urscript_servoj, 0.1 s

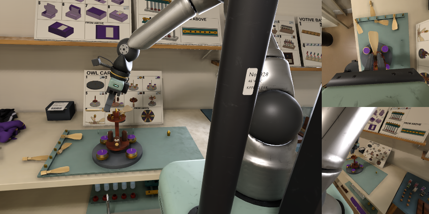R joints 7 39 58 112 -32 33 -24, 416 362 1012, 2 36 -93, 100 -2 1, 11. Torso joints 579. Camera -304 291 1295, 92 -17 -36, -16 -99 4
servoj([0.1242, 0.6740, 1.0112, 1.9570, -0.5520, 0.5788, -0.4169])
rq_move(231)
set_torso([0.579])

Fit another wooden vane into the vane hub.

servoj([0.1307, 0.6833, 1.0089, 1.9610, -0.5505, 0.5786, -0.4232])
rq_move(237)
